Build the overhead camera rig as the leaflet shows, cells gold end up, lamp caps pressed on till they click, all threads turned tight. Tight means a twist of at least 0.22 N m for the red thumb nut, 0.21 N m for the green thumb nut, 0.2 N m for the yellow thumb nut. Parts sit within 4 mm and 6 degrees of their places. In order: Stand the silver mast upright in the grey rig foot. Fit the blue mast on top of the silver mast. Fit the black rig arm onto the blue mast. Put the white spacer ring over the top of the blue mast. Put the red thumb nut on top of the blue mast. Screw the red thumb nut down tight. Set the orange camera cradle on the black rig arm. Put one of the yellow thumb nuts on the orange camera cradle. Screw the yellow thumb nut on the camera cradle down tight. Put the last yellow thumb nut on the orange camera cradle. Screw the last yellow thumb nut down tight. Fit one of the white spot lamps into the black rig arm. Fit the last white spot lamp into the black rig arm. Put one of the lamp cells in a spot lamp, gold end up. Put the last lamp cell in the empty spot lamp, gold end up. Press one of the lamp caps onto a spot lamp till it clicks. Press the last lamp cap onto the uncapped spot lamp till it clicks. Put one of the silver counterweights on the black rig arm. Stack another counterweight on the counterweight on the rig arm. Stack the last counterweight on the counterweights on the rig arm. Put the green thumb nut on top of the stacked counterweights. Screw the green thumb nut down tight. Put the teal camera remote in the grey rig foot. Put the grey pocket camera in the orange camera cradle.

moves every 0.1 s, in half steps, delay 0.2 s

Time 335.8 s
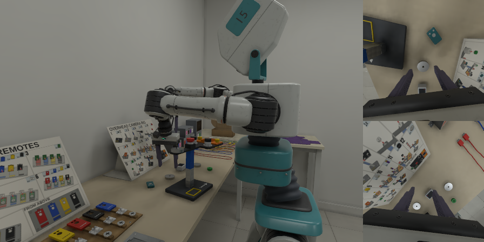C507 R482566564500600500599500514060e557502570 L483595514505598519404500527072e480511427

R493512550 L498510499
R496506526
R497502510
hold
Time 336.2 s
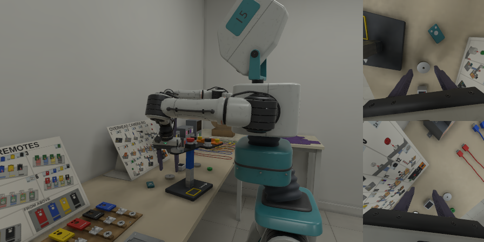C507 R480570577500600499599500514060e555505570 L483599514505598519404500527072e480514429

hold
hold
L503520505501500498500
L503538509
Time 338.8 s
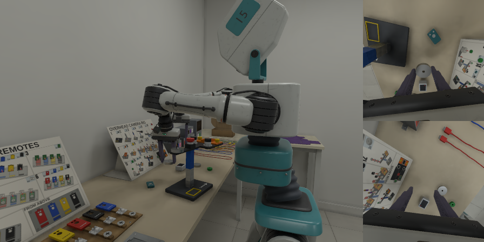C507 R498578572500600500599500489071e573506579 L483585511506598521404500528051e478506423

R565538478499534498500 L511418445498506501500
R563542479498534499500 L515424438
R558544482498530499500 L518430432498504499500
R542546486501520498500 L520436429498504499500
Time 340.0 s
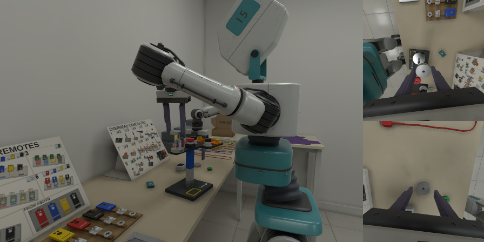C507 R523599564500600500586500449071e593514584 L494541468506598517407499536051e481485382

L501516498500500500500
hold
hold
hold
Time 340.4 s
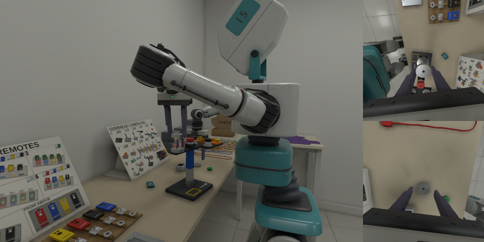C507 R523599564500600500586500449071e593514584 L495545464506598516407500537051e481487379

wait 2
L500502500
L500504500
L499506498499500502500
L499508498
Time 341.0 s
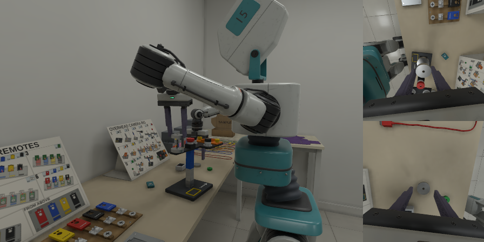C507 R523599564500600500586500449071e593514584 L495545464506598517407500537051e481487379

L500510500
L500510500
L500508500
L500508500
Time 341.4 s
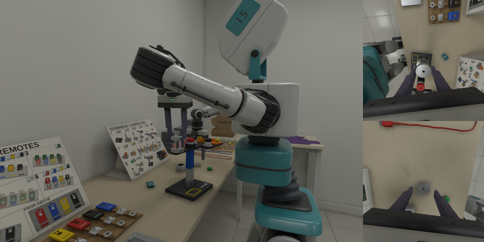C507 R523599564500600500586500449071e593514584 L495547464505599516407499537051e481488379

L500510500
L500510500
L500508500e501498496
L501508498e501498496
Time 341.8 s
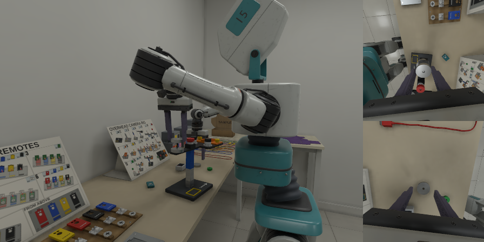C507 R523599564500600500586500449071e593514584 L495549464505599516407499537051e480489379

L501510498e501502498
L500510500
L500508500
L500508500
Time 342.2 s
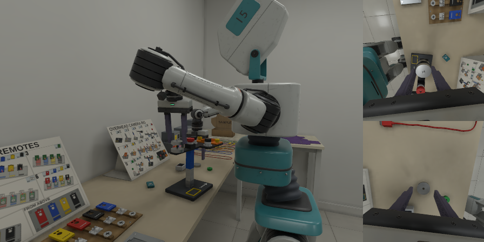C507 R523599564500600500586500449071e593514584 L495552464505599516407499537051e480489378

L500510500
L500510500
L500510500
L498508499
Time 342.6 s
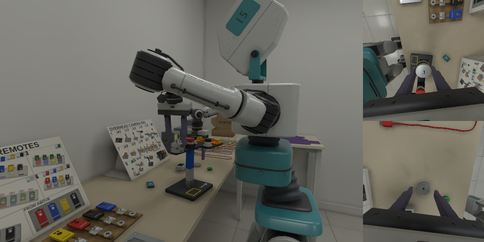C507 R523599564500600500586500449071e593514584 L494554464505599516407499537051e480490378

L498506499
hold
hold
R499520498e492500500 L502500501500500500510
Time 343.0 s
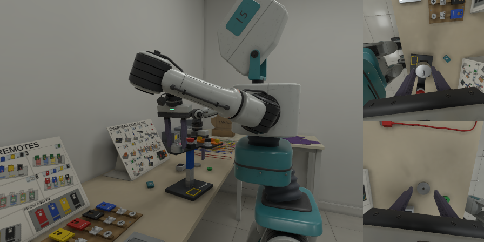C507 R523599564500600500586500449071e593514584 L494556464505599516407499537051e480491378

R499542498e490506499 L500500500500500500509
R499548498e490510499 L500500500
R501544498499500502460
R500528500499500502460
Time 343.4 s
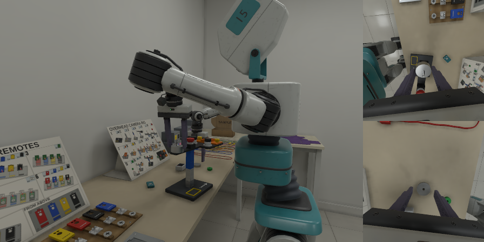C507 R523603564500600500586500449071e591515584 L494556464505598516407499537061e480490378

R500514500500500500460
hold
R500500500500500500460
R500500500500500500490
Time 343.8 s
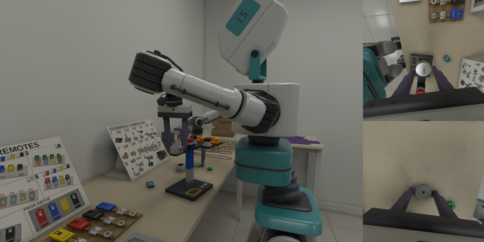C507 R523610564500600500586500449057e590517584 L494556464505599516407499537060e480491378

R500500500500500500490
R500500500500500500490
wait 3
R498480499 L499482496
R494458494 L494464492
R475440473 L480458483
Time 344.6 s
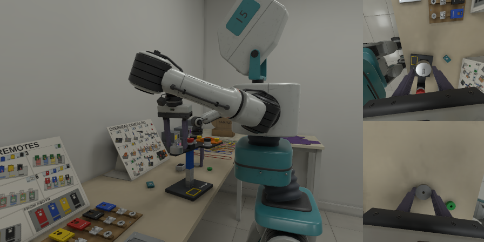C507 R523610563500600500586500449051e590517584 L494556463506599516407499537060e480491378

R457434456 L463464472498500499500
R446436444500498500500 L439476461496500501500
R439440438500496500500e429470480 L422490453493500502500
R437444433500496500500 L416500452491500503500
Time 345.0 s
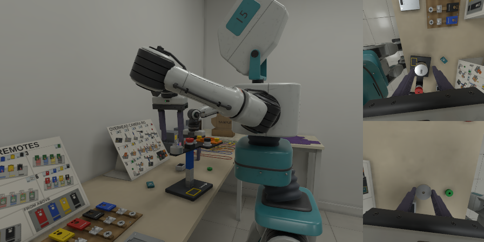C507 R516597557500600500586500449051e586514583 L488547459506599515407499537060e481489374

R437446433500496500500 L415506451491500503500
R439448431498496501500 L415510451493500504500
R440448429498496501500 L415514451493500504500e502506488
R447448425500496500500 L415516451493500504500
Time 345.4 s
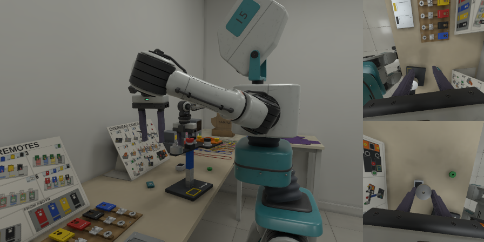C507 R502585542500600500588500452051e570508578 L469547448504599510407500537060e482492370

R453446421500496500500 L416516454493500504500
R462444419499496502500 L416518454493500504500
R469444417499496502500 L418518454493500504500
R478446414499496502500 L426514461493500504500
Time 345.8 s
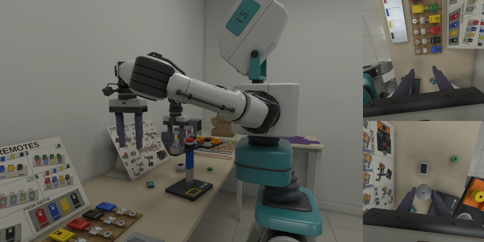C507 R491573525500600500589499455051e554502569 L450551438502600504407500537060e482494368

R487444410500496500500 L440512469
R496446409500496500500 L462508480
R503446409498496501500 L480504490
R511448409498496501500 L491500495
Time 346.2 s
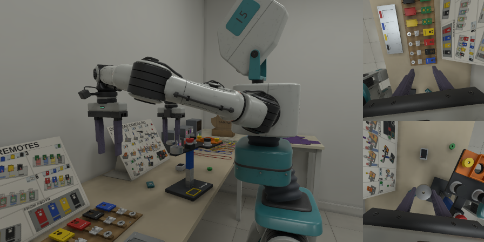C507 R486561506500600500591500458051e544496557 L436554430501600500407501537060e480496370

R517448409500496500500
R520450408500496500500
R520454408498496499500
R519460410498496499500
